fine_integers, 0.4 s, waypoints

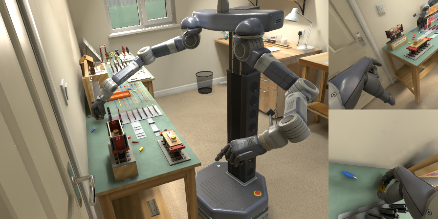R 647 -453 35, 0 0 -100, 65 -76 0, 17, tips 15 30 124, 24 62 126, 6 61 125, -10 40 61, -21 40 55. L 436 470 142, 4 -39 -92, -84 49 -24, 72, tips 15 12 123, 15 -106 123, 6 -43 75, -10 -40 66, -21 -39 60. Base. Camera 975 997 719, -43 -79 -43, -85 52 -11
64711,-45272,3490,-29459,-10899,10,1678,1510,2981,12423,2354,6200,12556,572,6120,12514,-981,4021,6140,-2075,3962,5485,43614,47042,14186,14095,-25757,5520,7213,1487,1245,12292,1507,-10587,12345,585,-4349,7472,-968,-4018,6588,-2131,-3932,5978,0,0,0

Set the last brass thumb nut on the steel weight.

63144,-41559,10379,-28378,-13480,32,190,1589,4075,12119,2243,5509,12361,554,5557,12287,-981,4070,5848,-2067,3967,5248,43546,47057,14217,14097,-25766,5525,7227,1514,1267,12252,1565,-10563,12361,614,-4378,7492,-973,-4016,6587,-2066,-3942,5915,4,-7,1
